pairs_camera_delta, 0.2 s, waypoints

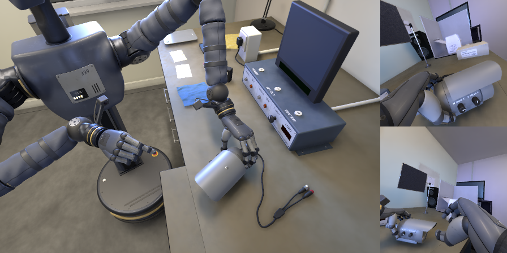R -111 65 552, 88 37 29, 32 -2 -95, 18, tips 15 24 124, 15 70 125, 7 44 74, -10 40 66, -22 39 59. L 142 101 638, 0 96 29, -61 -23 76, 77, tips 16 -3 125, 21 -95 125, 4 -95 126, -13 -90 122, -27 -92 108. Camera 607, -6 -67 -74

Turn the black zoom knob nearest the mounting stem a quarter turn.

R: position x=+0 y=+0 z=+0 rotation rx=+0.1 ry=+0.1 rz=+0.0 grip=-1 thumb thumb_x=+0 thumb_y=+0 thumb_z=+0 index index_x=+0 index_y=+0 index_z=+0 middle middle_x=+0 middle_y=+0 middle_z=+0 ring ring_x=+0 ring_y=+1 ring_z=-1 little little_x=+1 little_y=+1 little_z=-1 | L: position x=+38 y=+8 z=-6 rotation rx=-10.7 ry=+7.8 rz=-6.3 grip=-14 thumb thumb_x=+3 thumb_y=-36 thumb_z=-4 index index_x=-1 index_y=+24 index_z=+1 middle middle_x=+0 middle_y=+11 middle_z=-1 ring ring_x=+0 ring_y=-1 ring_z=+0 little little_x=+0 little_y=+0 little_z=+1
